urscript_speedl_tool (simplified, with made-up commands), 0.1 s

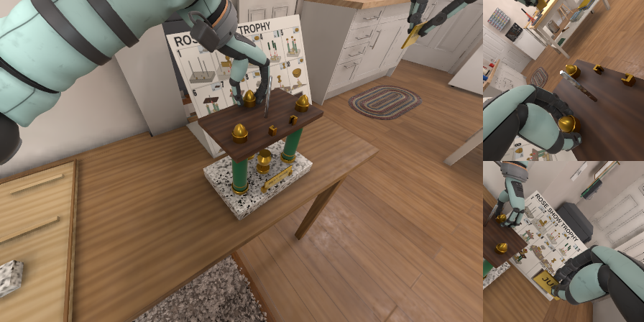R 260 58 317, -10 98 14, -59 -17 79, 0, tips 12 34 104, 20 45 105, 5 45 105. L 15 176 325, -1 100 0, -88 -1 -47, 23, tips 13 -20 105, 21 -56 106, 5 -57 105. Base. Head 0 21. Camera 367, 0 74 67, 100 0 0

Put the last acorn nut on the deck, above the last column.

right: speedl(in_tool([0.000, 0.000, 0.000, 0.00, 0.00, 0.00]), a=5)
right: rq_move(254)
right: set_thumb([0.000, 0.000, 0.000])
right: set_index([0.000, 0.000, 0.000])
right: set_middle([0.000, 0.000, 0.000])
left: speedl(in_tool([0.010, -0.003, -0.006, 0.03, 0.02, -1.86]), a=5)
left: rq_move(174)
left: set_thumb([0.000, 0.000, 0.000])
left: set_index([0.000, 0.000, 0.000])
left: set_middle([0.000, 0.000, 0.000])
set_base([0.000, 0.000, 0.00])
set_head([0.00, 0.00])
